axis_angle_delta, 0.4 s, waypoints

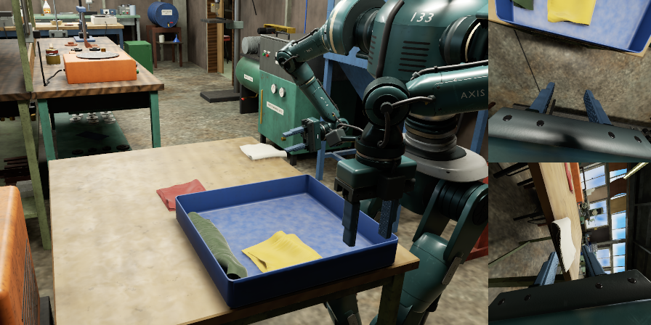R 106 -446 25, 99 -4 -16, 16 0 99, 46. L 444 313 164, 1 1 -100, -100 8 -1, 57. Base. Camera 891 757 518, -43 -83 -37, -89 45 2

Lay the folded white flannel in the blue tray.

right position: -0.6 0.0 -1.2; rotation: -0.06 -0.42 -0.90 1.7
left position: 0.0 0.0 0.0; rotation: -0.39 -0.92 0.01 0.8
base: 0.0 -0.1 0.1
